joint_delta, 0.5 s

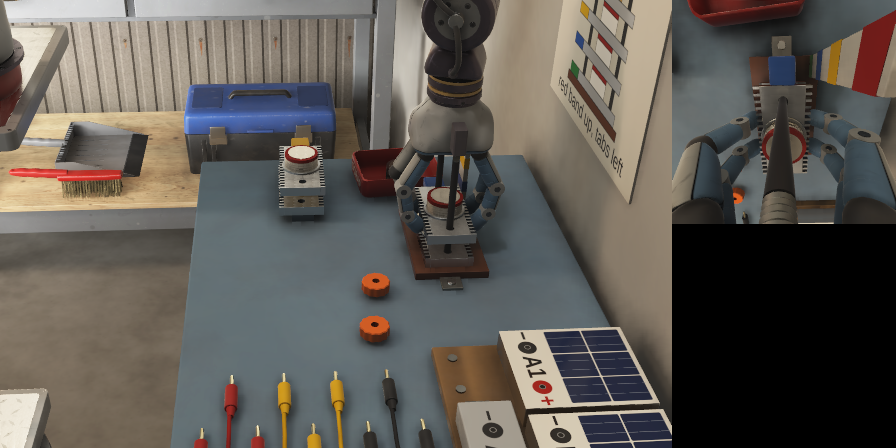R joints 18 52 90 0 38 -18, 829 -189 891, 0 0 -100, 100 0 0, 49, tips 18 -33 146, 18 33 146, -18 33 146, -18 -33 146. Torso joints 500. Camera 630 -1082 1455, 7 84 -54, 100 -7 1

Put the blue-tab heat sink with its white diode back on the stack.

R500485502500512500517t500491500i500509500m500509500r500491500
